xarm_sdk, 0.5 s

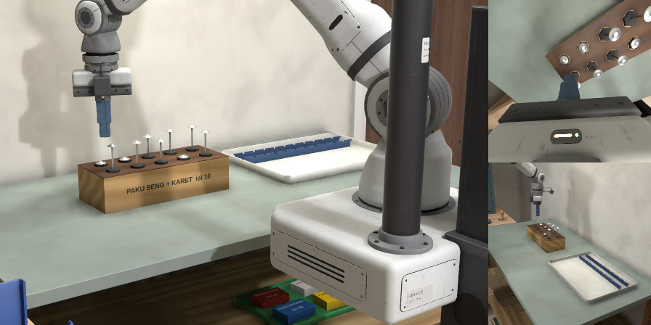R 618 256 150, 0 -1 -100, -44 -90 1, 0. Base. Camera -813 948 506, 78 -56 -26, -58 -81 0
arm.set_servo_cartesian([618.1, 255.8, 150.4, 179.4, 0.0, -26.4])
arm.set_gripper_position(0)
base.move(0.0, 0.0, 0.0)

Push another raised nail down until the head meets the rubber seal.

arm.set_servo_cartesian([589.5, 256.1, 128.1, 179.3, 0.0, -26.4])
arm.set_gripper_position(2)
base.move(0.2, 0.0, 0.0)
